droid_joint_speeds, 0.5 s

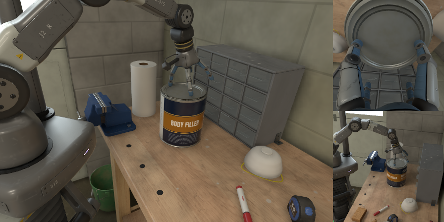R joints -55 41 70 0 49 -45, 335 450 1103, 19 28 -94, -20 95 24, 126, tips 0 -75 122, 74 0 122, 0 74 123, -74 0 123. Torso joints 330. Camera 436 -286 1363, -22 86 -46, 96 26 4

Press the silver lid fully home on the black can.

[0.00, 0.03, 0.01, 0.00, -0.03, 0.00, 0.00, 0.000, 0.003, 0.001, 0.000, 0.000, 0.000, 0.000, 0.000, 0.000, 0.000, 0.000, 0.000, 0.000]
